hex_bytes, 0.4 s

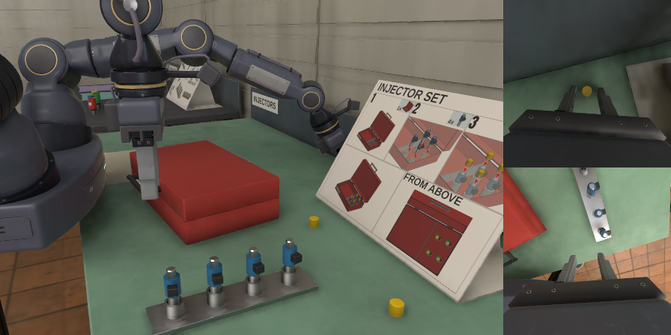R -139 199 514, 0 100 0, 17 0 -99, 40. L 255 359 1023, 50 87 3, 7 0 -100, 40. Base. Camera 382, 0 33 94, 100 1 0

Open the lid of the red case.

800800800800800800A2B7FE7F782E7FF7F9801E90800800800
